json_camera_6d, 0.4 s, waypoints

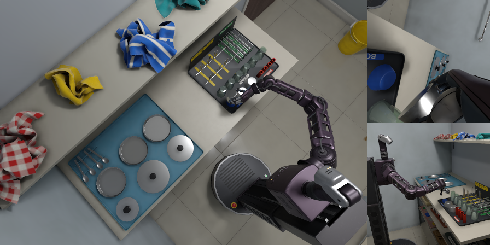R 290 -155 1236, -74 -22 63, -35 93 -9, 65, tips 18 4 106, 18 88 105, 2 75 106, -10 90 102, -24 88 86. Base. Camera 1290, 0 -21 -98
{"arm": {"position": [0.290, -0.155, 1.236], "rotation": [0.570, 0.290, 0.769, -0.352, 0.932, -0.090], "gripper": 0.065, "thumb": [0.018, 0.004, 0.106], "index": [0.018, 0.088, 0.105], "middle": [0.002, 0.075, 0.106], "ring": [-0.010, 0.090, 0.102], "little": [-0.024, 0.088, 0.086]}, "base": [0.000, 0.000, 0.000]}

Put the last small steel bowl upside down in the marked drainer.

{"arm": {"position": [0.293, -0.142, 1.294], "rotation": [0.570, 0.284, 0.771, -0.352, 0.932, -0.084], "gripper": 0.050, "thumb": [0.016, 0.025, 0.104], "index": [0.018, 0.089, 0.104], "middle": [0.004, 0.058, 0.103], "ring": [-0.010, 0.089, 0.102], "little": [-0.024, 0.088, 0.086]}, "base": [0.000, 0.000, 0.000]}
